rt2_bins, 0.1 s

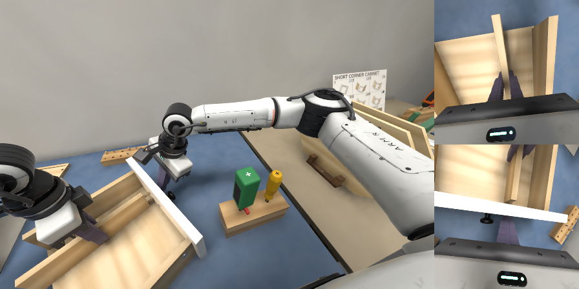R 462 62 67, 8 36 -93, 84 48 26, 0. L 375 219 53, 1 -2 -100, 87 50 0, 15. Base. Camera 152 -26 468, 73 -23 -64, -30 -95 0

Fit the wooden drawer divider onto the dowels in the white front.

0 128 128 128 128 128 128 254 130 126 128 128 128 128 255 128 128 128
